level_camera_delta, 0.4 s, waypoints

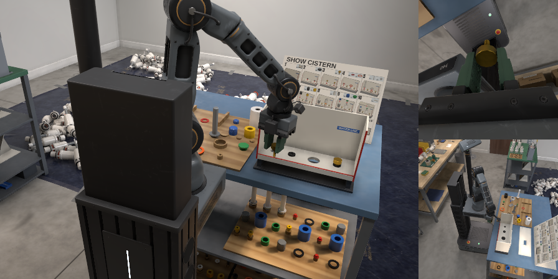R 212 534 943, -1 100 0, 79 0 -62, 26. Base. Camera 701, 2 48 88, 100 -3 0

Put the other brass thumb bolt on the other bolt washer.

R570529584500445499490 B500500500
